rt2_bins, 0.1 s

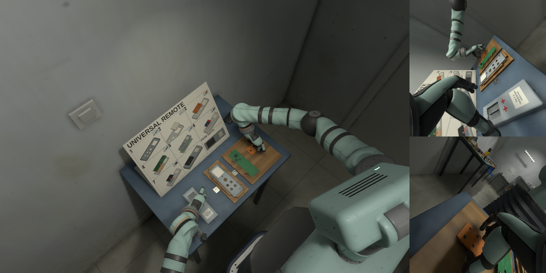R 460 -258 16, -1 0 -100, -100 5 1, 32, tips 13 8 92, 13 70 92, 5 36 62. L 433 111 81, 29 -10 -95, -31 93 -19, 81, tips 13 10 103, 18 -89 104, 3 -89 105. Base. Camera 165 281 1126, 39 -32 -86, -68 -73 -3

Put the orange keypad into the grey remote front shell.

0 128 128 127 128 128 128 154 128 128 128 128 128 128 128 128 128 128 128 128 128 128 128 0 128 128 128 128 128 128 128 128 128 128 128 128
